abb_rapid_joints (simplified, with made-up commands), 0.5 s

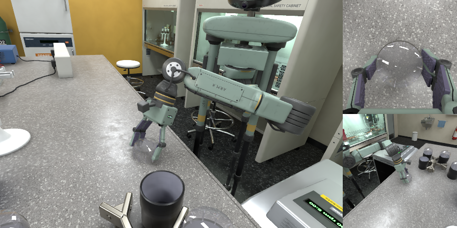R joints -30 96 72 115 98 90 -57, 694 -246 22, 38 -20 -91, -47 -88 0, 78. Torso joints 587. Camera 1141 -62 388, -86 -22 -45, -28 96 7
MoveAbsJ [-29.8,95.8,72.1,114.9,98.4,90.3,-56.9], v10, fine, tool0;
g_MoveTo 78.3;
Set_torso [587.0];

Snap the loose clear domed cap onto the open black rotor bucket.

MoveAbsJ [-28.8,101.2,67.0,107.9,93.2,94.5,-56.1], v150, fine, tool0;
g_MoveTo 76.8;
